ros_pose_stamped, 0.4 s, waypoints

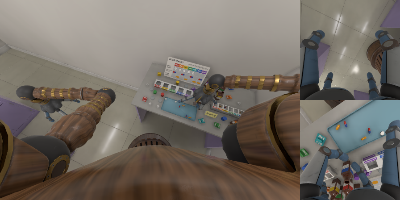R 413 -408 93, -1 0 -100, 99 -14 -1, 20, tips 0 -20 163, 139 0 164, 0 20 163, -146 0 157. L 437 650 71, 0 0 -100, 69 -73 0, 195, tips 0 110 179, 110 0 179, 0 -110 179, -110 0 179. Camera 98 -6 838, 44 -3 -90, -8 -100 0
right_pose: {position: {x: 0.4128, y: -0.4076, z: 0.0930}, orientation: {x: -0.754, y: -0.657, z: 0.004, w: 0.003}}
right_gripper: {position: 0.0197}
right_thumb: {thumb_x: 0.0000, thumb_y: -0.0198, thumb_z: 0.1630}
right_index: {index_x: 0.1388, index_y: -0.0001, index_z: 0.1638}
right_middle: {middle_x: -0.0002, middle_y: 0.0196, middle_z: 0.1630}
right_ring: {ring_x: -0.1461, ring_y: 0.0001, ring_z: 0.1574}
left_pose: {position: {x: 0.4370, y: 0.6505, z: 0.0713}, orientation: {x: -0.929, y: -0.370, z: -0.001, w: 0.002}}
left_gripper: {position: 0.1954}
left_thumb: {thumb_x: 0.0000, thumb_y: 0.1097, thumb_z: 0.1789}
left_index: {index_x: 0.1098, index_y: 0.0000, index_z: 0.1788}
left_middle: {middle_x: 0.0000, middle_y: -0.1098, middle_z: 0.1788}
left_ring: {ring_x: -0.1098, ring_y: 0.0000, ring_z: 0.1788}

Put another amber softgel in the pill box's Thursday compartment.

right_pose: {position: {x: 0.4266, y: -0.3327, z: 0.0567}, orientation: {x: -0.823, y: -0.568, z: 0.003, w: 0.004}}
right_gripper: {position: 0.0195}
right_thumb: {thumb_x: 0.0000, thumb_y: -0.0197, thumb_z: 0.1630}
right_index: {index_x: 0.1462, index_y: -0.0001, index_z: 0.1572}
right_middle: {middle_x: -0.0002, middle_y: 0.0194, middle_z: 0.1630}
right_ring: {ring_x: -0.1461, ring_y: 0.0001, ring_z: 0.1573}
left_pose: {position: {x: 0.4372, y: 0.6509, z: 0.0713}, orientation: {x: -0.929, y: -0.370, z: -0.001, w: 0.002}}
